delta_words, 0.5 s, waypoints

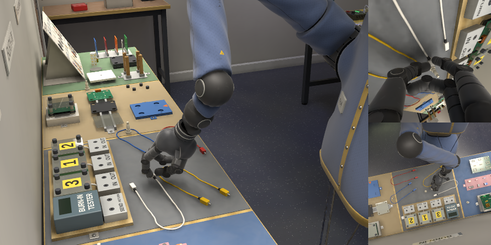R -106 678 1129, -48 81 33, -87 -48 -7, 0, tips 0 -9 172, 15 14 178, -15 -25 119. Base. Camera 720, -2 42 91, 100 4 0

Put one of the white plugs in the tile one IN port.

R right 1 down 23t500509496i500486494m500500500 B500500500
